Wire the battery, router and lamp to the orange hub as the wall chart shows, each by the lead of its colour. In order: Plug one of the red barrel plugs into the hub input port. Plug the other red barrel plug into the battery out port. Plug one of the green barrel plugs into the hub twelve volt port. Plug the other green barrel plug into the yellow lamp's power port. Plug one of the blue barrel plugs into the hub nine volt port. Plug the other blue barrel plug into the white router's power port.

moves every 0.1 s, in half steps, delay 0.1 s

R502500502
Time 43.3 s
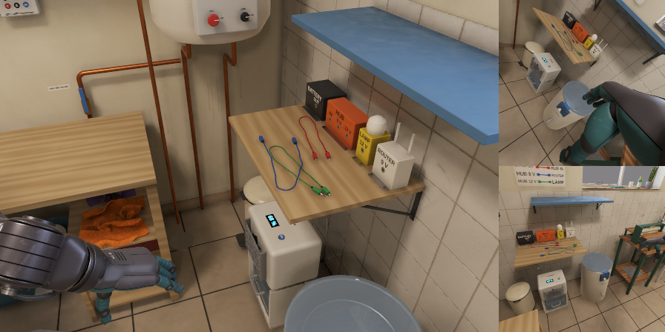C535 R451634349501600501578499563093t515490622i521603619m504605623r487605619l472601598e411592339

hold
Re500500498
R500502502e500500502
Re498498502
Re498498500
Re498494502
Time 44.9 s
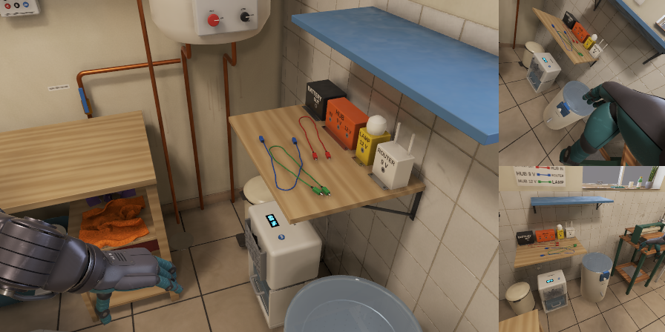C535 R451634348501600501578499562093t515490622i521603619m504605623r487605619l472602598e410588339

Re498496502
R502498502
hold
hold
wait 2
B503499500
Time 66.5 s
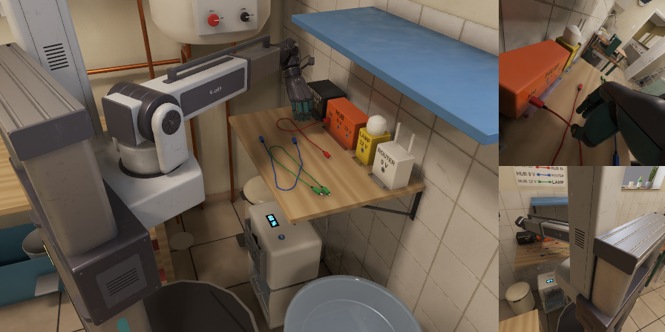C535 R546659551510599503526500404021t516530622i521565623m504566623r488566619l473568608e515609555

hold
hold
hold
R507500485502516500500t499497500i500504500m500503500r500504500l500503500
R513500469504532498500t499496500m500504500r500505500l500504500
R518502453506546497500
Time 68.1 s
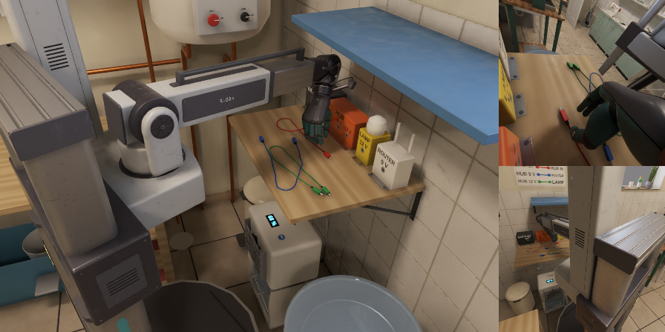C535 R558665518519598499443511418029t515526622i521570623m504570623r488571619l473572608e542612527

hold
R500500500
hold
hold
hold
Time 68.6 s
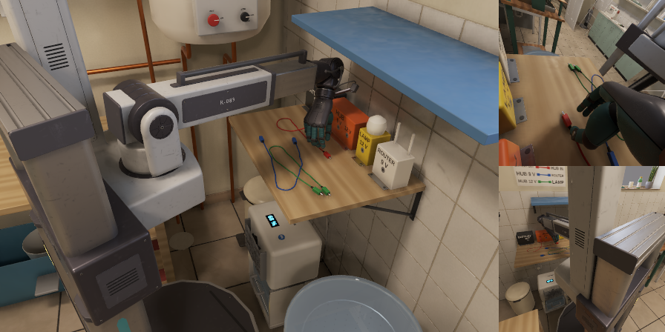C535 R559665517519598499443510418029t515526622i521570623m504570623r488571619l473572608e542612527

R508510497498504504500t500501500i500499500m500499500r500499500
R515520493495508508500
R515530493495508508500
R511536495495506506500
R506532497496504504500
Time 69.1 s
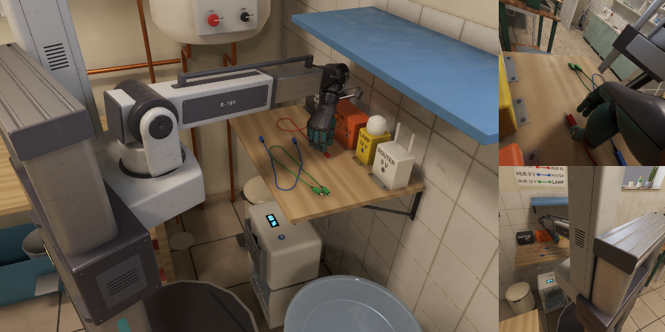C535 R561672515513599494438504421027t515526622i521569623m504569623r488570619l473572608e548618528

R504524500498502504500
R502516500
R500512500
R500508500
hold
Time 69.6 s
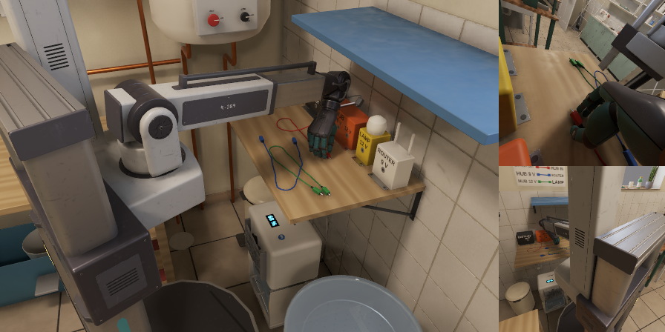C535 R561675515512599493438502422027t515526622i521569623m504568623r488570619l473572608e549622528

R502504500m499501500
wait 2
Rm500502501
Rt500502500i500499500m500501501r500499500l500502500
R502502502t500505500i500496500m500497501r500496500l500498500
R502500500t500505500i500496500l500494500
R502502500t500505500i500495500m500496500r500496500l500491500
R502504500500498500500t500501500r500496500l500497500
R502504500500488500500t501508497i500496499m500497499l500497500
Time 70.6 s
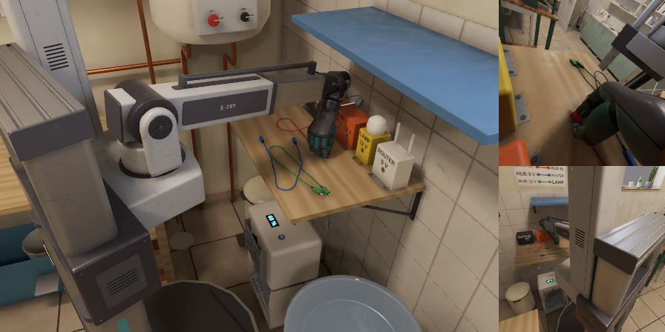C535 R561675515512599493438502421017t515532622i521564623m504565623r488564619l472565608e549622528

R502504500500476500500t502519492i500490497m500494498
R500502498500470500500t503526488i499486496m500492497r500496500l500495500
R500500498500470500500t502520491
R500500500500482498500t502517492i499486496
Rt501508497i500489497m500496499
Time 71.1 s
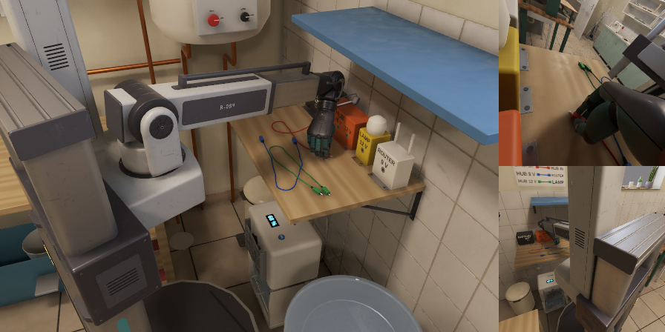C535 R561675515513599496456502410007t515540619i520562623m504562622r488560619l472561608e543622528

R502500500500512500500t501506498i500491498m500497499
R504502500500524500500t501504499i500492498
R504502502500526500500t501504499i500494499m501498500
R504502502500522500500t501507497i500494498
R502502502500518500500t502514494i499491497m500497499
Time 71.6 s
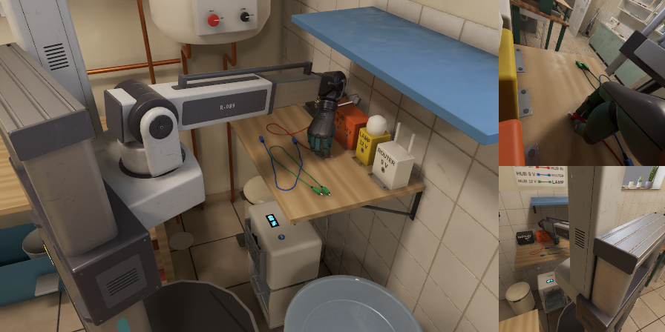C535 R561675515513599494444502417009t515537621i521561622m504562622r488559619l473561608e548622528

R502502500500512500500t502517492i499489497m500495498
R502502500500506500500t503519491i499487496m500494498
Rt503521490i500485495
Rt503520490m500494497
Rt503521490i499483495m500492497r500498500l500499500
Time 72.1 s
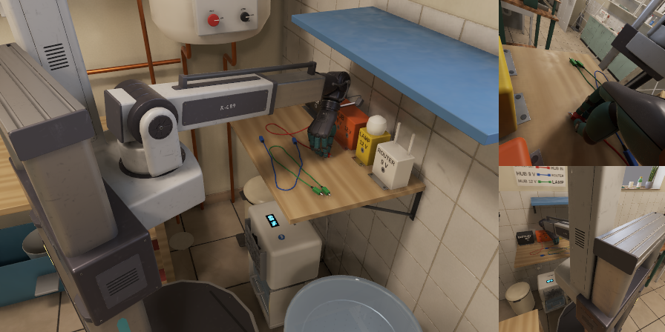C535 R561675515512599493438502422007t515539620i521561622m504562622r488559619l473561608e549622528

R502498500
R502492500t503518492i499484495
R500482500502494496500t503517493i500487496m501494498
R500470500505486494500t502513495i501489497m501496499
R495452510505478494500
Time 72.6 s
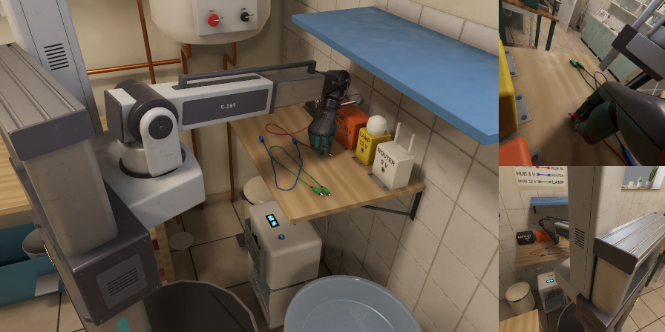C535 R561673515514599494440504420007t515539620i520561622m504561622r488557619l472560608e547619528

R490442527502470496500m500495498
R479448556500466498500t502517493m500494498r499499500l500498500
R468462583500466498500t503520491i499488497m500493498
R461478597498464500500t503522489i499486496m500493497r500499500
R459488599496462502500t503525487i499483494m500491496r500499500
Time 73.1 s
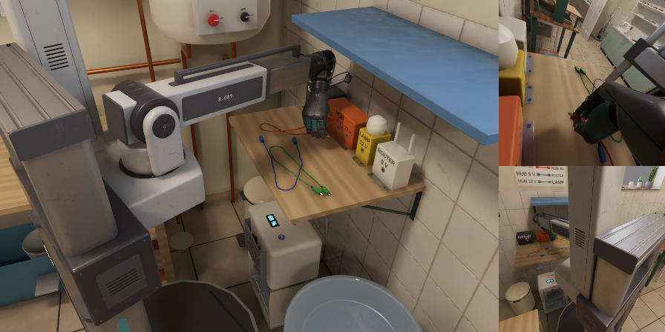C535 R554660532518598501469506405007t515539620i522561622m504562623r487557619l472558608e533609541

R459496599493460505500m500490496l500499500
R459500599493460505500t503522489i498485495m500492497r500499500
R459504597496458504500t503524488i498484495m500491497
R457504595498458502500t503521490i499485496m501492497
R459506595498456502500t502518492i500486496m501493497
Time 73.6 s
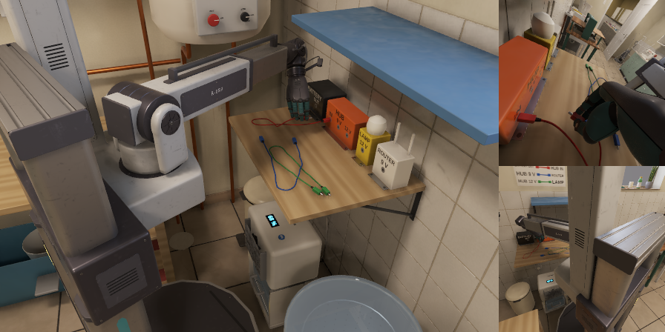C535 R544660555514599501502500400007t516540620i521562623m504562623r487556619l472557608e517610564

R461508593500458502500t502517492i499487496r500499500
R473514582502468500500t502521491i498486496m500491497r500498500l500499500
R486516565502482500500t503524489i499484495
R498514544502492500500t503522490i499485496
R502510526t502520491i499487496m500492497
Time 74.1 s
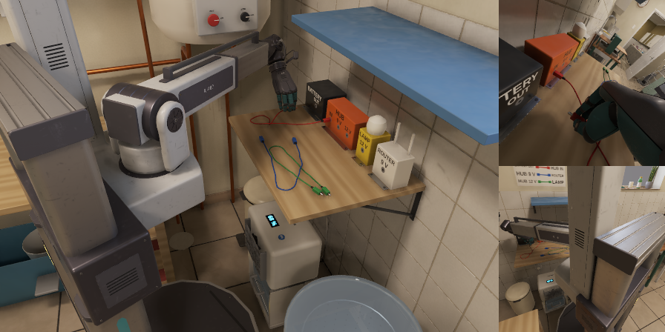C535 R536663576513599503529499404007t515539621i521561622m504561623r487556620l472556607e507613579

R501506512t502519491i499487496
hold
hold
hold
hold
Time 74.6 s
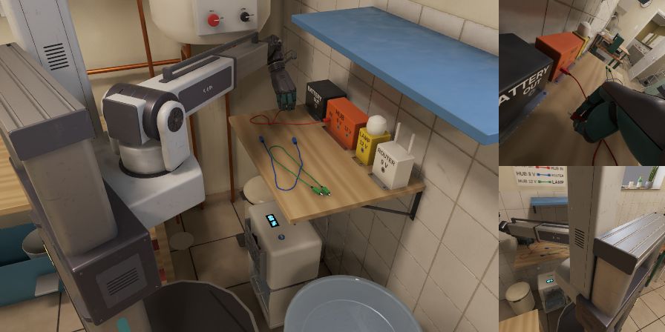C535 R536664579513599504529500404007t515539621i521561622m504561623r487556620l472556607e507613580

R516502501500498502500
R532506507500494502500
R547510510500492502500
R555510513498492504500
R555508515
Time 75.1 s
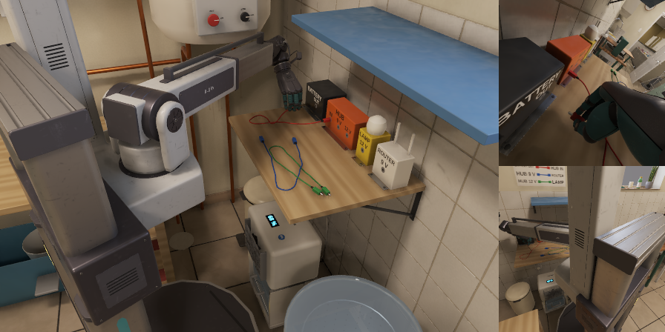C535 R546666581511599504534500406007t515539621i521561622m503561623r487555620l472556607e514615582

R549506514500496502500
R539502510
R530500505
R522498504
R518500504
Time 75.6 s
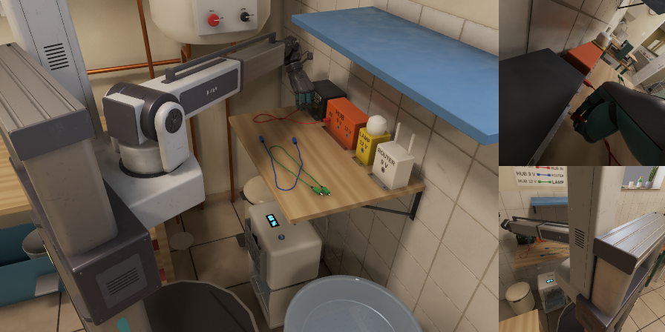C535 R554666584510599504536500407007t515539621i521561622m503561623r487555620l472556607e523615585

R516500503
R516500503
R514498503
R512500501
Rt503522490i499485496
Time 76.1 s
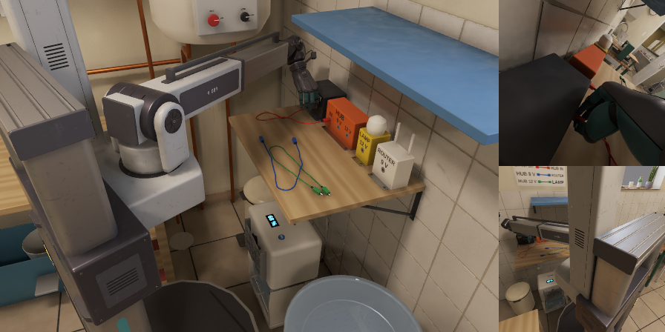C535 R556666585510599504536500407007t515539621i521561622m503561623r487555620l472556607e525615586

Rt504525488i499484495m501490496
R506500501t505527486i499482494
hold
hold
R510500501
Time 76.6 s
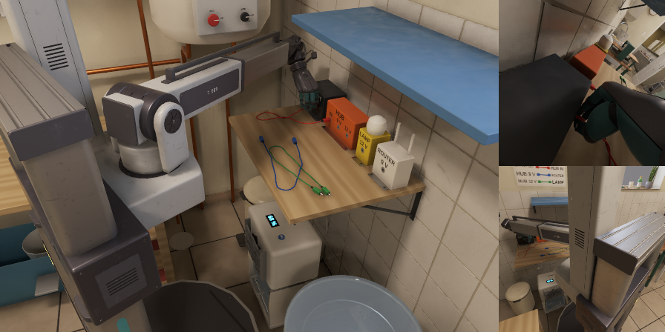C535 R557666585510599504536500407007t514539621i520561622m504561623r487555620l472556607e525615586

R516500503
R518500504t505527486r501495498
R520502504
R520502504
R520502506
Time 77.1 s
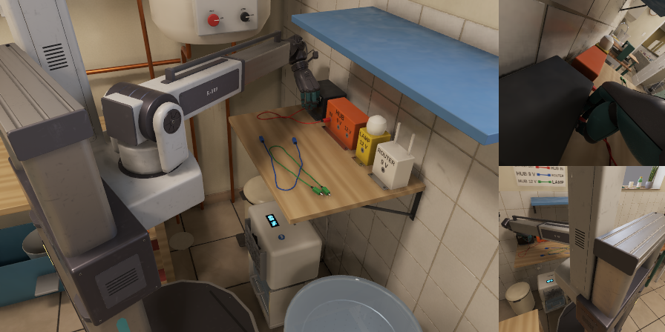C535 R558666585510599504536500407006t511539621i520560622m504561623r487555620l472556607e527616587

R518502504
hold
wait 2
R508502501
R504504500
R502504498
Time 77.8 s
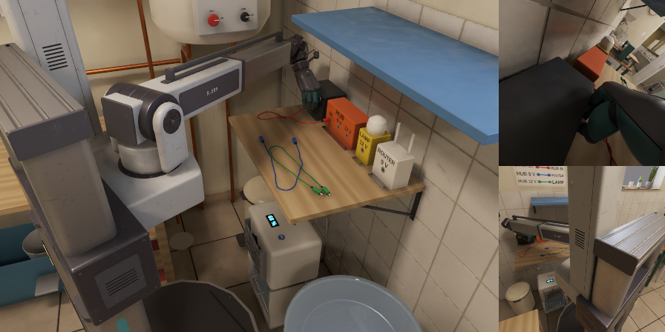C535 R559666586510599504535500406006t511539621i520560622m504561623r487555619l472556607e527616587

R500502498
R500502498
Rm501490496
R504502498t505520491i500488497m500493497r500500499l500502500
Rt504504497i500497499m500500498r500505500l501505500
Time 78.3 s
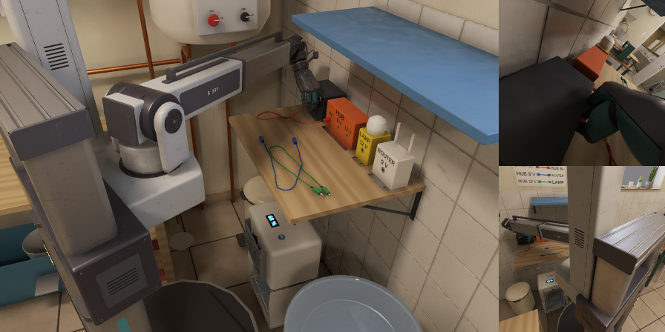C535 R558666586510599504536500407007t512539621i521560622m504561623r488554619l472556607e527615587

Rt503493500i500504500m500504499r500508500l500508500
Rt503491501i500505501m500504500r500510501l501506500
Rt502491501i500505500m500504500r500508500l499507500
Rt500496501i501504500m500502500r500504500
R494490497
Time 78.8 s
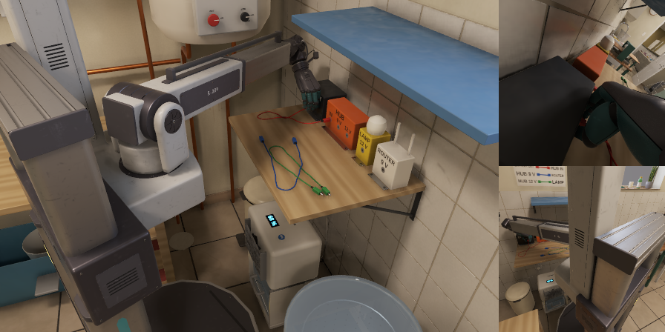C535 R558666586510599504536500407021t515529622i521565623m504566623r488565619l472567608e527616587

R483482492t500501500l500501500
R459476486
R442476481i500499500
R432478478m500499500
R434484478
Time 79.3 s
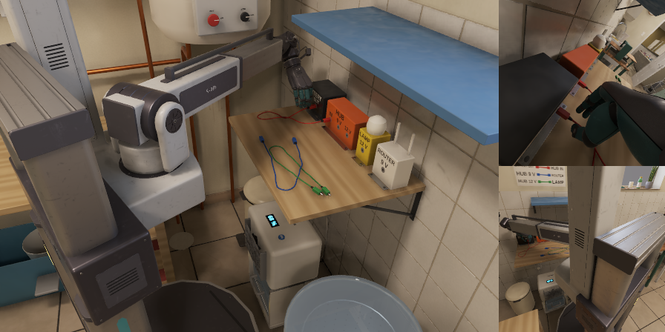C535 R545661581511599504536500407020t515530622i521566623m504565623r488565619l472568608e516611583

R449490481
R465494487
R485496493
hold
R502500500
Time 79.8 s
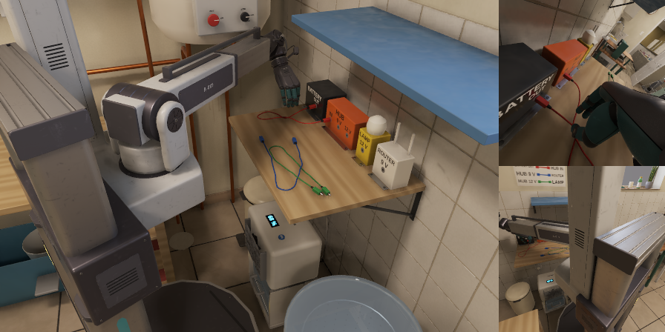C535 R539659579510599504536500407020t515530622i521565623m504565622r488565619l472568608e509609579

hold
hold
R518496506500506498500
R537494511502510496500
R557504517502510496500
R567520518
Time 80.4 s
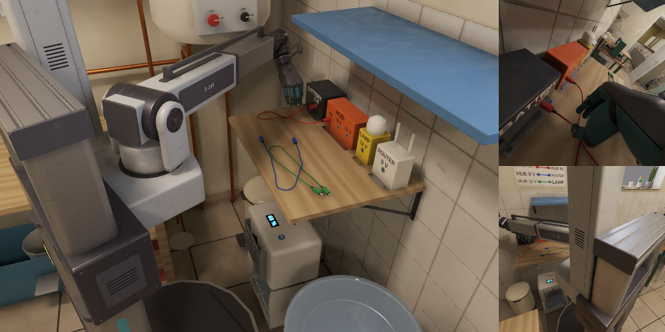C535 R547660582513599504530500405020t515530622i521565623m504565622r488565619l472568608e515609583

R563530518
R553530515
R535524509
R522520506t500501500i500496499m500499500r500499500l500498500
R512512501t500505500i500493499m500496500r500496500l500495500
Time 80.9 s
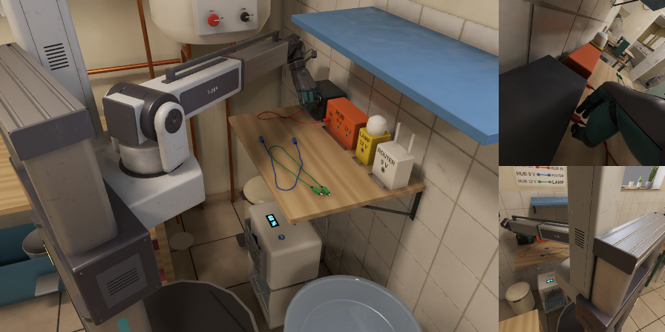C535 R557666585513599504530500405019t515530622i521564623m504565622r488565619l472567608e525616587

R506506499r500496500
Rt500504500i500502500m500496500r500496500l500496500
R500502500t500504500m500496500r500496500l500497500
Rm500500501r500496500l500497500
Rt500504500m500501500r500496500l500497500
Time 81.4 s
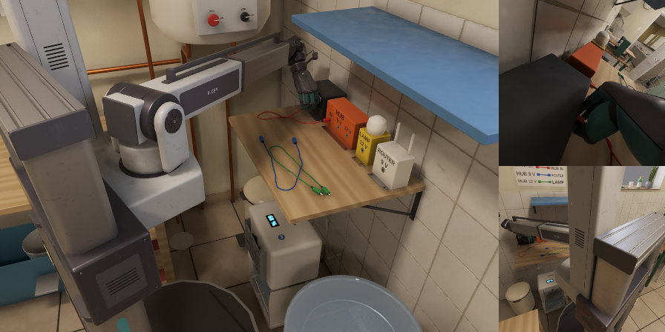C535 R557667585513599504530500405012t516536622i521564623m504561624r488558619l472560608e526616587

R502500498t500509496i499493498m500496498l500497500
Rt502518492i499487497m500492497
R506500499t503528485i499482495m500489496r500498500l500498500
R510498501
R512498501t504527486m501490496r500498500l500498500
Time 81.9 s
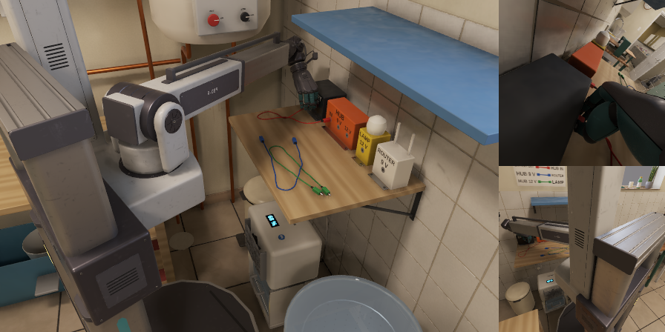C535 R557667585513599504530500405006t514538621i521560622m503558623r487556620l472557608e526617587

R512500501i499484495r500497500
R514500503t505528486m501490497l500498500
R516500503m501490496
R516500503
Rt506529485i501483494m501489495r501497499
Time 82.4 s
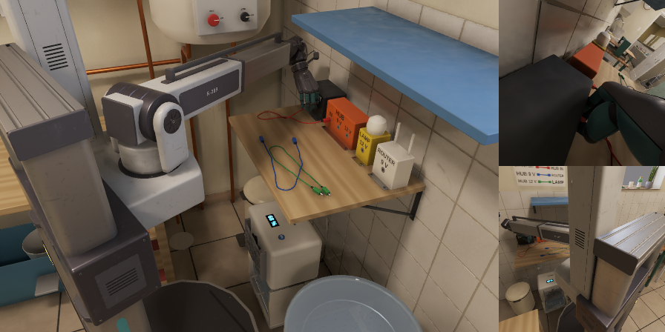C535 R558667586512599504530500405006t513538621i519560622m504560624r487556620l472555607e527617588

R514500503500500498500
Rr501493497
hold
hold
R508502501
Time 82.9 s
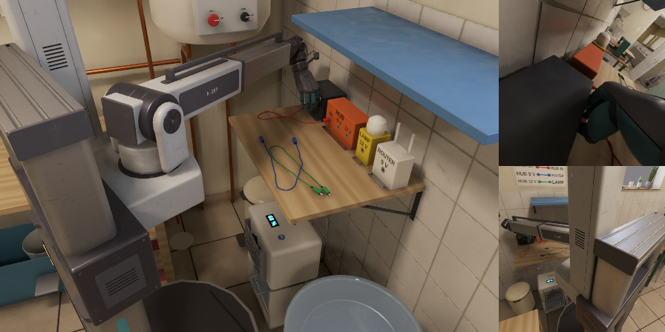C535 R558667586513599504530500405006t512538621i522559622m504560624r487555620l472555607e528617588

R502502498
R500502498
R498502498
hold
Rt506529485r501495498
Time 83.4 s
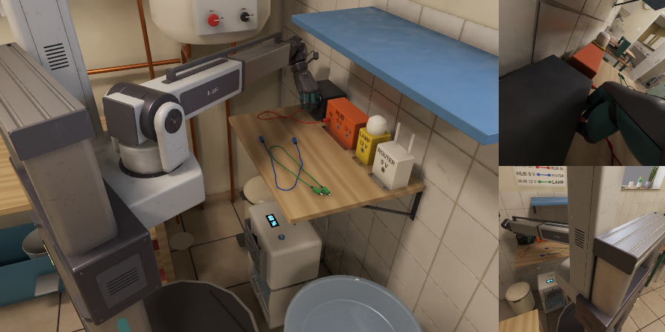C535 R558667585513599504530500405006t513538621i523559622m504559624r487555620l472555607e526616587

R502502498t504521490i497489496m500493496r501499499l500503500
R504502498t503505497i498498499m500500498r501506500l499508501
Rt502494500i499505500m500505499r500510500l500508501
Rt502492501i500505501m500505500l501506500
Rt502492501i500505501m500505500
R500498500t501495501i500502501m500502501l501502500
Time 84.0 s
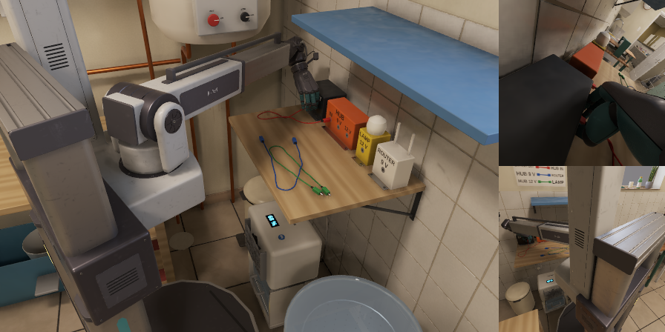C535 R558668585513599504530500405019t515531622i521565623m504565623r487565620l473564608e527617587

R492490497t500499500l500502500
R483480492m500499500
R461476484l500502500
R440476480l500502500
R432480478
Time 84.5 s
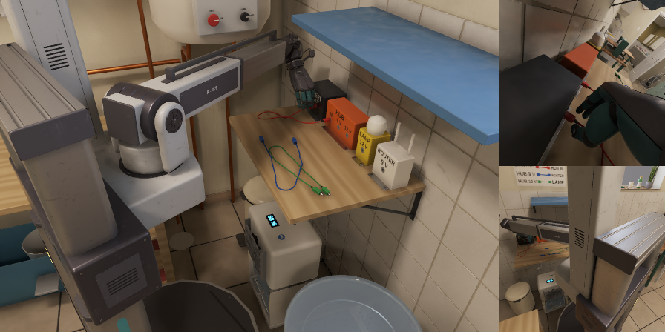C535 R548663582514599504530500405020t515530622i521565623m504565623r487565620l473567608e519613585

R436484478
R449488483
R465492489
R484498495
R496500498
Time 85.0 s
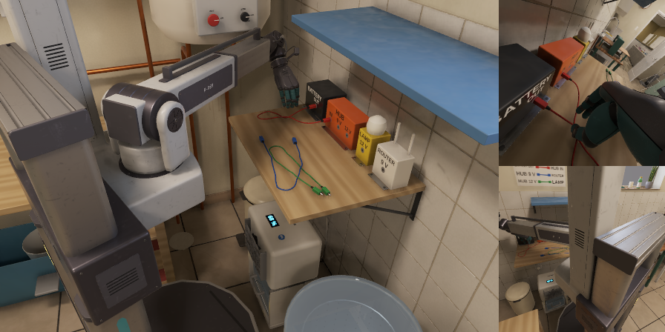C535 R538660579514599504530500405020t515530622i521565623m504565623r487565620l473567608e508610580

hold
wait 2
R505500472497510514500
R507498442496520526500
R510498413500530518500
R508500390506538503500
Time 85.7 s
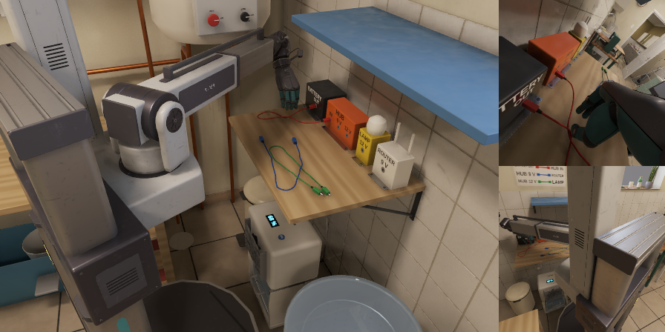C535 R538660572503600502521501402020t515530622i521565623m504565623r487565620l473567608e516609573

R505500380509540495500
R505498378507540493500
R507498378505542492500
R507498378505544492500
R505500380505544492500
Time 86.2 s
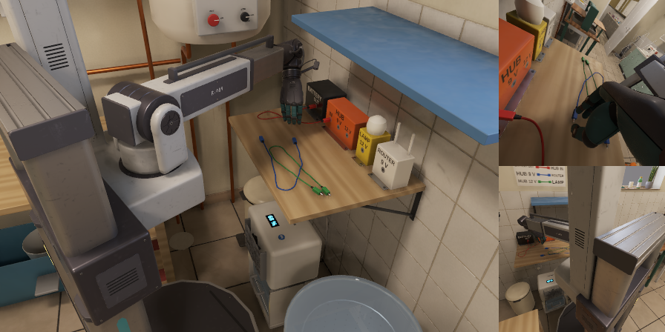C535 R540660537511599507480509402020t515530622i521565623m504565623r487565620l473567608e520608543

R505500380503542494500
R507500380501542494500
R507500382501544494500
R507502380499544494500
R507504380496542496500
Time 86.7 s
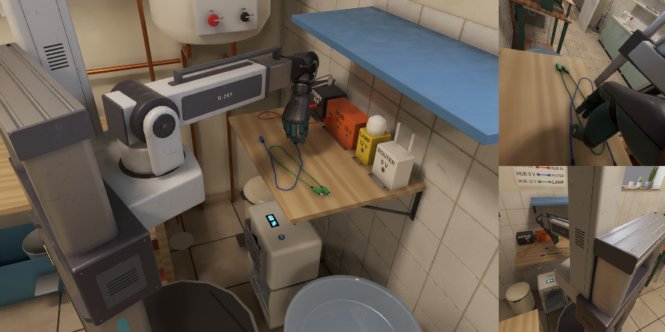C535 R541660506519598504445514417020t515530622i521565623m504565623r487565620l473567608e524607514

R507506382496540498500
R508508384496538498500
R507512398494530499500
R508518414494520503500
R506520438493510505500
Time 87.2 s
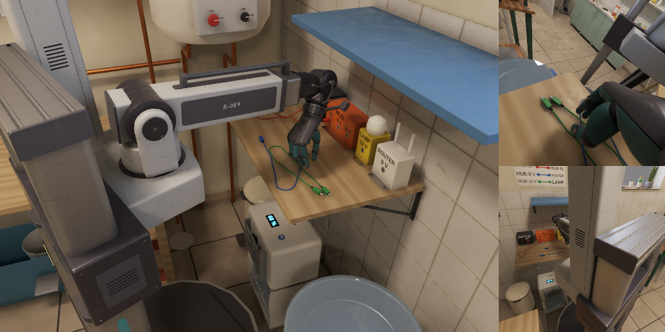C535 R542663480520598496425513436020t515530622i521565623m504565623r487565620l473567608e529610490

R506516460495504506500
R504510482
R503504494498500502500
hold
hold
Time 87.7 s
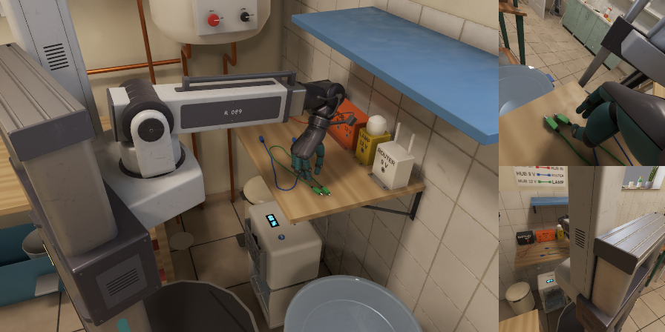C535 R543665472516598493422508438020t515530622i521565623m504565623r487565620l473567608e531612486

hold
R509504491498500502500
R514508479497502506500
R519514472497504510500
R519518468495504510500
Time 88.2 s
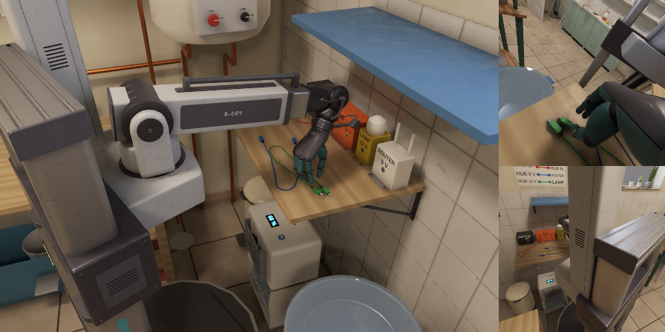C535 R545668467511599491421503439020t515530622i521565623m504565623r487565620l473567608e535614484

R516524473495502508500
R512526483
R507522493
R502516498
hold
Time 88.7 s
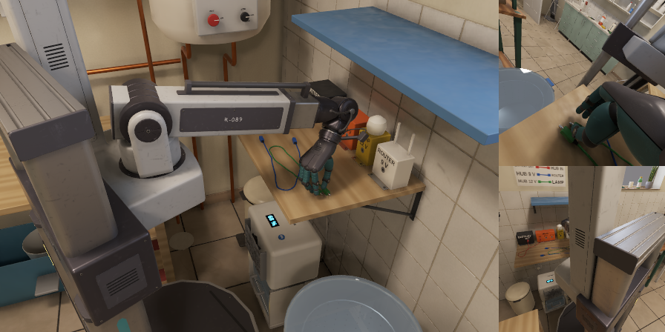C535 R547673464509599489420501439019t515531621i521565623m504565623r487565620l473567608e539620481

R502504502500502502500
R504504504
R508504505500500500500
R508504505
R507504507t499497502
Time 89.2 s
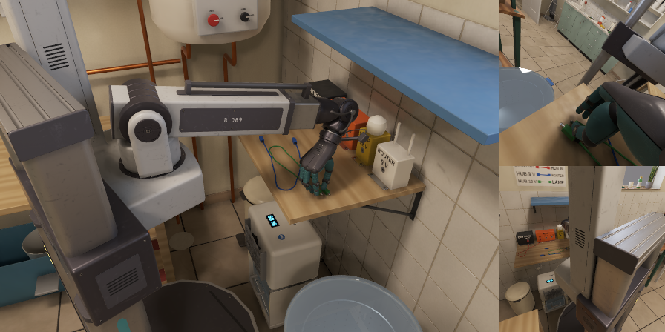C535 R548673465509599489420501440017t516533621i521565623m504565623r487565620l473567608e540620482

R509504507t499496502
R509502507
Rt498492502
R502500504t498491502
R493500511t498491502
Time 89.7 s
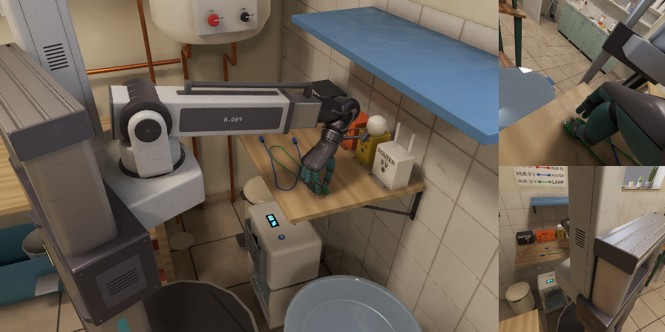C535 R548673466509599489420501440018t515532622i521565623m504565623r487565620l473567608e541620483

R486502521t498492502
R488508517
R495512508
R500514502t497498500
R502516502
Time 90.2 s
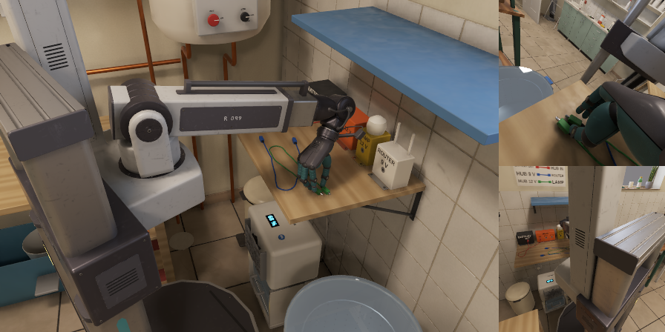C535 R546673468510599489420501440023t517527622i521565623m504565623r487565620l473567608e539620485

R502520502t495499500
R502522500t495499501
Rt494500501
Rt493500502
hold
Rt492501502
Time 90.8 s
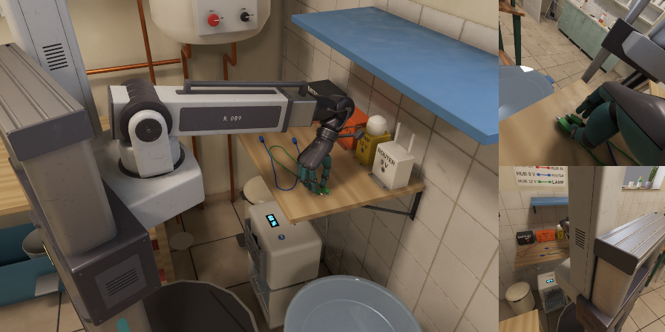C535 R546673469511599490420503440021t517529622i521565623m504565623r487565620l473567608e538620485

hold
R500522500t491501501
R500520500m500501500r500501500
R500508500500498504500
R500494500500498500500t490501500
R498476504502498498500
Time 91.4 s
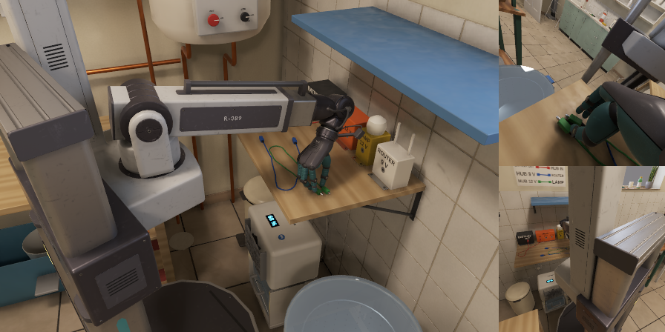C535 R546672468512599490421504439021t509529623i521565623m504566623r487566620l473567608e537619484

R495462506503498494500t500501499
R495466506503498494500t506500500
R498478504502498496500
R500490502t504500500
hold
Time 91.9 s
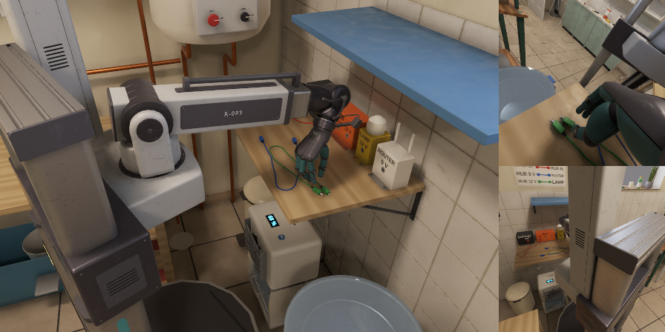C535 R545665470516598493422508438021t514530623i521565623m504566623r487566620l473567608e534612484

hold
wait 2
R502504500498490502500t501497500i500502500m500502500r500502500l500503500
R502506498498480504500
R502508498498472504500i500502500
R504510498497466506500
